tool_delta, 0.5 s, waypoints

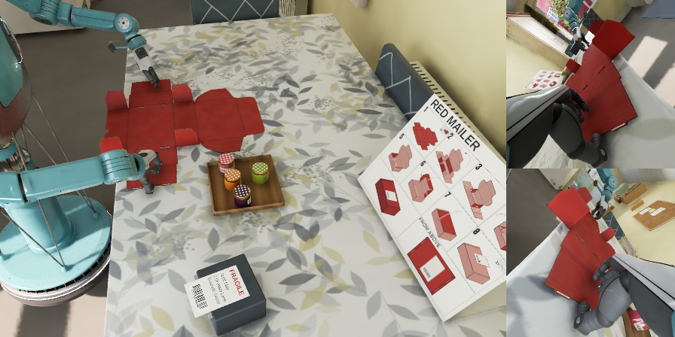R -279 830 774, 22 97 11, 11 -14 98, 30, tips 15 15 107, 16 77 108, 6 44 74. L -363 829 1240, 24 97 -3, -45 14 88, 31, tips 15 -14 108, 16 -77 108, 6 -44 75. Base. Camera 831, -1 71 70, 100 1 0

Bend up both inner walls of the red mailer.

R499508480475500500497t501502498i500500500m500500500 L499493480525501500496t501496498i500500499m501500500 B500501500
